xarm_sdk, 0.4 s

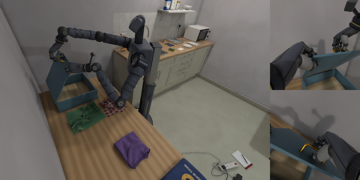R 702 56 1188, -9 -5 -99, 87 48 -10, 21, tips 15 28 125, 21 64 126, 4 64 125, -13 65 122, -28 67 110. L 597 177 1182, 64 -55 -54, -77 -42 -48, 4, tips 14 -35 124, 21 -54 125, 4 -55 126, -13 -57 121, -28 -51 109. Base. Camera 291 1092 1690, -18 -76 -62, -98 16 9
right.set_servo_cartesian([701.8, 55.7, 1187.7, -174.1, 0.0, 118.8])
right.set_gripper_position(184)
right.move_thumb(14.6, 28.5, 124.6)
right.move_index(20.9, 64.3, 125.7)
right.move_middle(4.2, 64.4, 125.0)
right.move_ring(-12.9, 65.0, 121.7)
right.move_little(-27.7, 67.2, 109.5)
left.set_servo_cartesian([597.5, 177.4, 1182.3, -138.2, -43.7, -92.8])
left.set_gripper_position(36)
left.move_thumb(13.9, -35.5, 123.8)
left.move_index(20.9, -53.9, 125.1)
left.move_middle(4.1, -55.3, 125.7)
left.move_ring(-12.7, -56.7, 121.4)
left.move_little(-28.1, -51.3, 109.0)
base.move(0.0, 0.0, 0.0)

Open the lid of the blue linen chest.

right.set_servo_cartesian([699.2, 54.7, 1188.5, -174.2, 0.0, 118.8])
right.set_gripper_position(185)
right.move_thumb(14.6, 27.8, 123.8)
right.move_index(21.3, 64.8, 125.8)
right.move_ring(-13.1, 65.3, 122.0)
right.move_little(-27.6, 67.0, 109.5)
left.set_servo_cartesian([595.6, 177.4, 1184.6, -138.1, -43.7, -92.8])
left.set_gripper_position(0)
left.move_thumb(17.9, -56.5, 116.8)
left.move_index(20.2, -43.8, 120.7)
left.move_middle(4.3, -47.7, 122.1)
left.move_ring(-12.4, -54.5, 120.5)
left.move_little(-28.0, -51.3, 109.0)
